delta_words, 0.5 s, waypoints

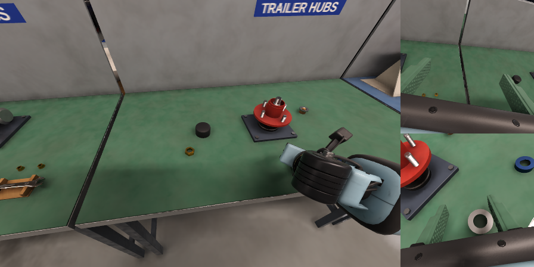R 301 369 277, 44 60 67, 83 2 -56, 63. L -441 39 132, 11 38 92, 99 -2 -11, 110. Base. Camera 428, 0 71 70, 100 0 0

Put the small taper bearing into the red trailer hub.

R right 2 down 15 near 18 tipnear 1 cw 4 L right 0 B500500500
